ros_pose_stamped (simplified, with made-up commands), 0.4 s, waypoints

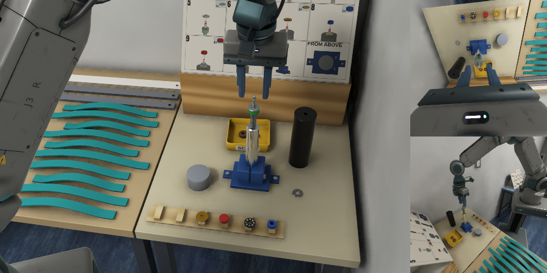R 389 -475 261, 0 0 -100, 41 91 0, 36. Base. Camera -243 -248 762, 72 -14 -68, -24 -97 -5
pose: {position: {x: 0.3895, y: -0.4753, z: 0.2608}, orientation: {x: 0.208, y: 0.978, z: -0.001, w: 0.002}}
gripper: {position: 0.0356}
base: {forward: 0.0000, left: 0.0000, turn_left: 0.000}

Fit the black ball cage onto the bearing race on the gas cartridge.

pose: {position: {x: 0.3195, y: -0.4498, z: 0.2440}, orientation: {x: 0.208, y: 0.978, z: -0.002, w: 0.002}}
